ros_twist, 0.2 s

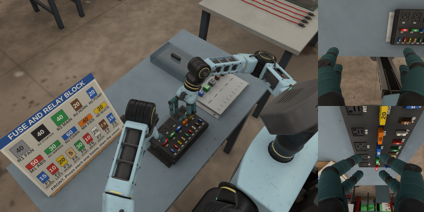R 432 -48 128, 1 46 -89, -100 1 0, 32, tips 18 -24 131, 19 24 131, -19 24 131, -19 -24 131. L 379 202 254, 0 0 -100, 0 -100 0, 112, tips 19 66 131, 19 -66 131, -19 -66 131, -19 66 131. Base. Camera 96 441 1026, 39 -42 -82, -75 -66 -2

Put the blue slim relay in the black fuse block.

right_twist: {linear: {x: 0.036, y: -0.231, z: 0.001}, angular: {x: 0.00, y: 0.00, z: 0.00}}
right_gripper: {position: 0.032}
right_thumb: {thumb_x: 0.000, thumb_y: 0.000, thumb_z: 0.000}
right_index: {index_x: 0.000, index_y: 0.000, index_z: 0.000}
right_middle: {middle_x: 0.000, middle_y: 0.000, middle_z: 0.000}
right_ring: {ring_x: 0.000, ring_y: 0.000, ring_z: 0.000}
left_twist: {linear: {x: 0.000, y: 0.000, z: 0.000}, angular: {x: 0.00, y: 0.00, z: 0.00}}
left_gripper: {position: 0.112}
left_thumb: {thumb_x: 0.000, thumb_y: 0.000, thumb_z: 0.000}
left_index: {index_x: 0.000, index_y: 0.000, index_z: 0.000}
left_middle: {middle_x: 0.000, middle_y: 0.000, middle_z: 0.000}
left_ring: {ring_x: 0.000, ring_y: 0.000, ring_z: 0.000}
cmd_vel: {linear: {x: 0.000, y: 0.000}, angular: {z: 0.00}}
